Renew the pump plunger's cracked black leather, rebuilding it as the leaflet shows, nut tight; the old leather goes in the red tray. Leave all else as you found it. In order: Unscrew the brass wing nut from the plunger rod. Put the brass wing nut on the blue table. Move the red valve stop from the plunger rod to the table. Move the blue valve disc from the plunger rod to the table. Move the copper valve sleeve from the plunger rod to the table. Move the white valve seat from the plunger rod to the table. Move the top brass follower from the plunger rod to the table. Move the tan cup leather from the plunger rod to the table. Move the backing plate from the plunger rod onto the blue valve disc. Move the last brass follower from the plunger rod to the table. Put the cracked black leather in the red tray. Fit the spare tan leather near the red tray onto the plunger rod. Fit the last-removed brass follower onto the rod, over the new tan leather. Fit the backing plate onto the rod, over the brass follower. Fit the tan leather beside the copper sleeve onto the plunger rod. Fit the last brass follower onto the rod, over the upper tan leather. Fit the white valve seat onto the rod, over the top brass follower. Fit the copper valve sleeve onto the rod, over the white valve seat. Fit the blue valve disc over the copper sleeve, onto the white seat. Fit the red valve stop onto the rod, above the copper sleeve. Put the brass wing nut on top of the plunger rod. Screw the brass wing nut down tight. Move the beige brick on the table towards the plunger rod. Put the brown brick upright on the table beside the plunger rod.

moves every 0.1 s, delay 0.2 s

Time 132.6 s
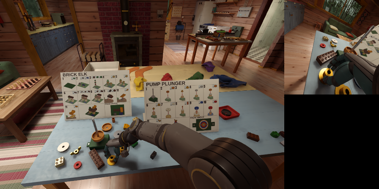C534 R470638327486595473411500545022t513522604i520557605m505557605e537553275 E495534

Ri500501500m500498500
Rt500504499i499499500
Rt501510498i499498499m500499499
Rt501511498i499496499m500498499
R500494500t500507498i500497499
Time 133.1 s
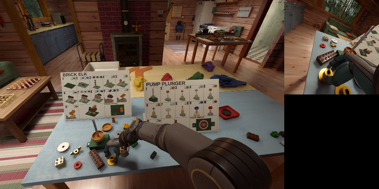C534 R470638327486595473411500545020t513522605i520555605m505554605e537553275 E495534

R500484500t500507498i500496499m500496499
R499468503500502500500
R496451507500505500500i499495499
R491439512500507500500t501508498m500496498
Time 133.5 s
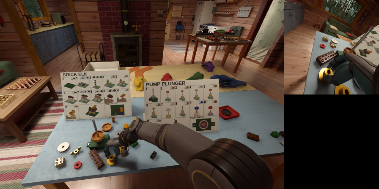C534 R470636327486595473411500545017t513524604i520555605m505554605e537553274 E495534

R485435517499507500500t501509498i499495499m500495498
R481435521499507500500t501510498
R479435524500508500500i499495498
R479435525500508500500
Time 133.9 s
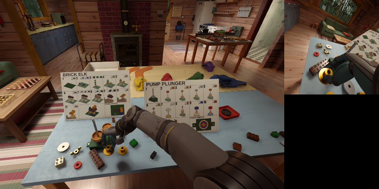C534 R467619330484595474414500551017t513524604i520554605m506554605e537552268 E495534

R479436525500508500500
R478437526500508501500
R476438528500508501500
R478457527500508501500
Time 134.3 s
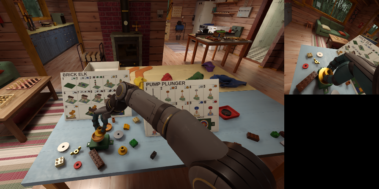C534 R460597338483595475418501558017t513524605i520554605m506554605e537553274 E495534

R481490524500508501500
R486516517500506501500
R492526510501504501500e501502507
R497521504
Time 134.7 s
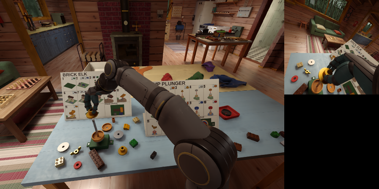C534 R453583347480595476424501565017t513524605i520554605m506554605e533556285 E495534

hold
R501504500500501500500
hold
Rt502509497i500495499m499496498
